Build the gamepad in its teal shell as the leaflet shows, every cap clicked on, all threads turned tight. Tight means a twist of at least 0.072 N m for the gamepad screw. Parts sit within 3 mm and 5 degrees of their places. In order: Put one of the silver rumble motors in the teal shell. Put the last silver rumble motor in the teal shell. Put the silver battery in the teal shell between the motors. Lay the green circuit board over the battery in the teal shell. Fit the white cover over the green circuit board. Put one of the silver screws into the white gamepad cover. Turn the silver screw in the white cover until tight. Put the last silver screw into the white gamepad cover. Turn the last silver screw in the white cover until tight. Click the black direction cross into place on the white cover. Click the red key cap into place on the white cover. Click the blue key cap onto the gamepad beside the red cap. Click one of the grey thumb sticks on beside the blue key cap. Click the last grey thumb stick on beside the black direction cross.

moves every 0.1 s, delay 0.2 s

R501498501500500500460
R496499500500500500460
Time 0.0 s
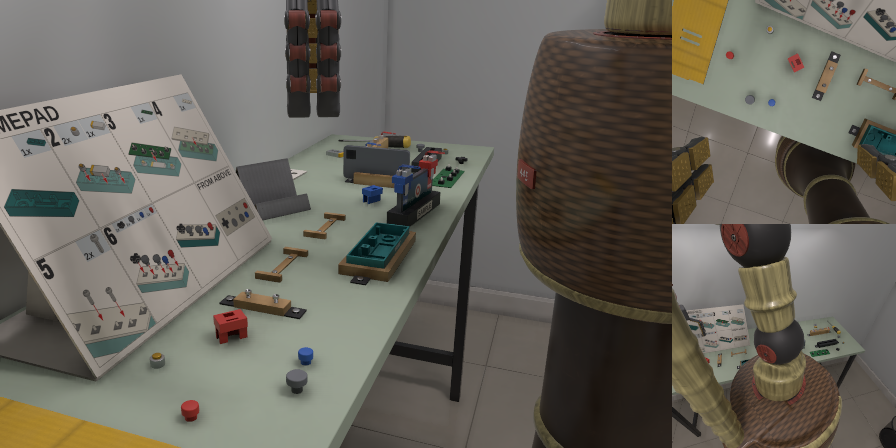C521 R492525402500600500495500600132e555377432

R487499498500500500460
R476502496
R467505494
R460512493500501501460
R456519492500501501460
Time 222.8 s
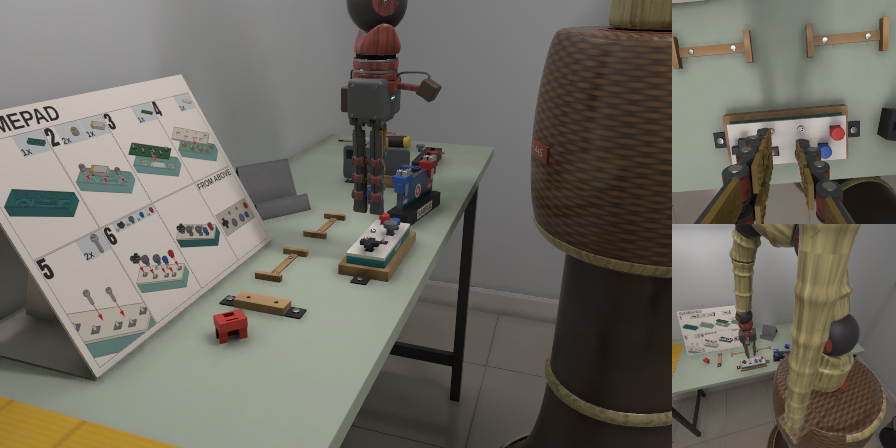C521 R511572468500600500556500583017e547405475

R498511499500542501500
R500509500500534501500
R500506501500525501500
R500505501500514500500
R501506501
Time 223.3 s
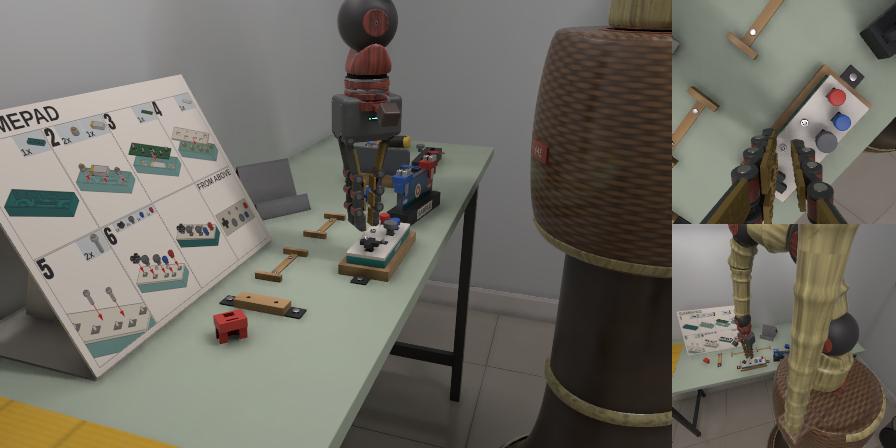C521 R509578467500600501596500528014e543410474

R501505501
R501503501
hold
hold
hold
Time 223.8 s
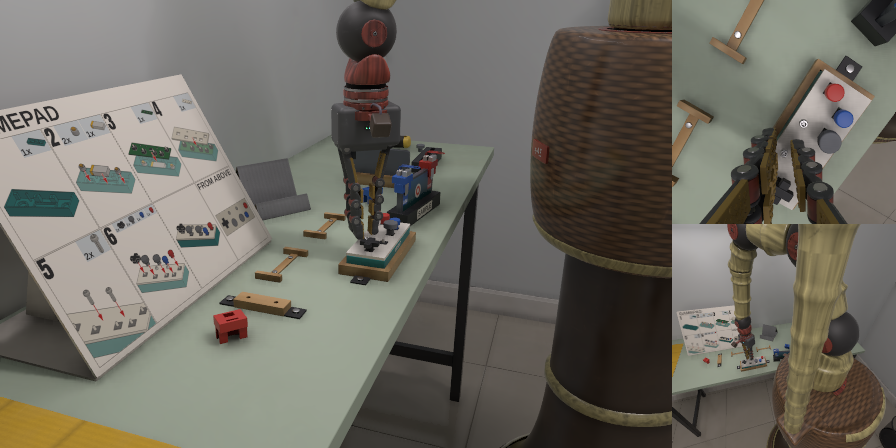C521 R509581467500600501597499524014e542412474

R501502500
R500505500
R501505501
R501502501500500501486
hold
R502501501500500500500
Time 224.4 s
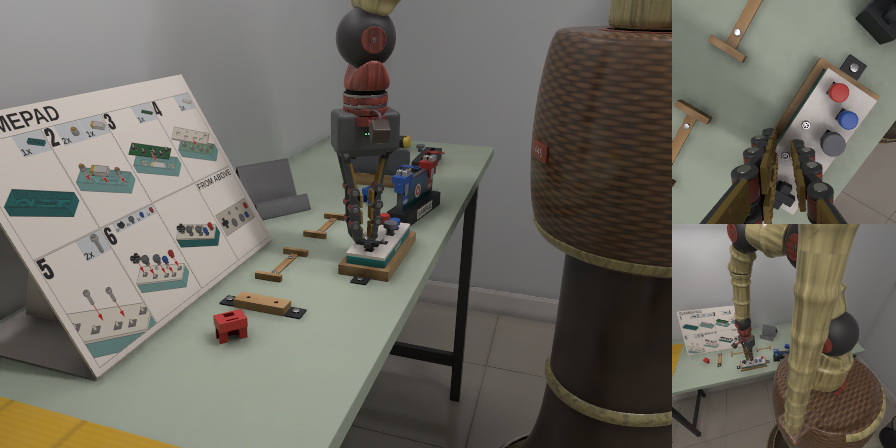C521 R509583467500600501597500524014e541414474

hold
hold
R501500501
R501500501500502500500
R502500501500512500500
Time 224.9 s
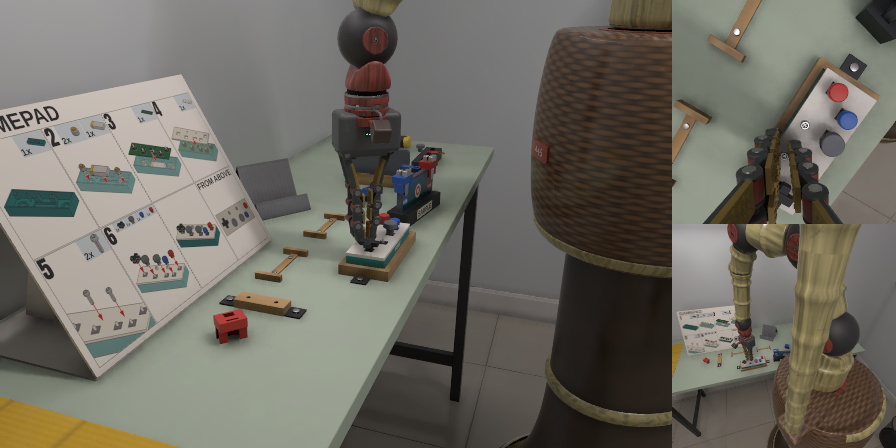C521 R509583467500600500597500524008e541414474

R503501502500523500500
R503501501500531500500
R503501501500534500500
R503501501501536500500
R503501501501536500500
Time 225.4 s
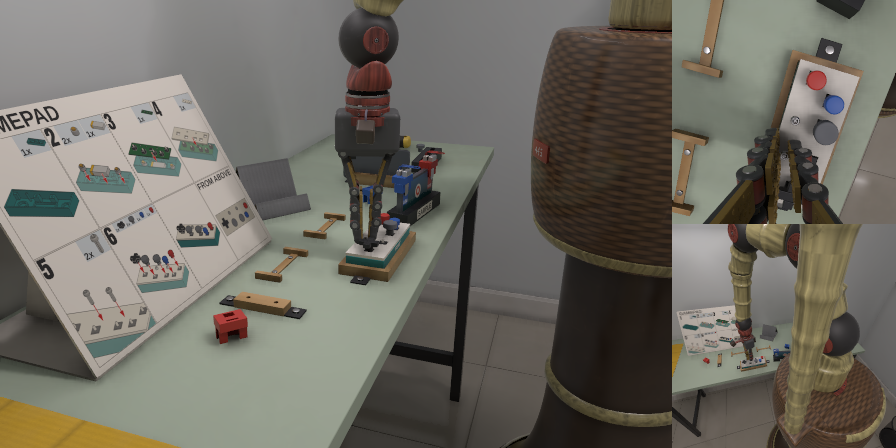C521 R509583467500600500599500484008e541414474

R503502500500535500500
R503502500500531500500
R503501501500519500500
R502501501500508500500
hold
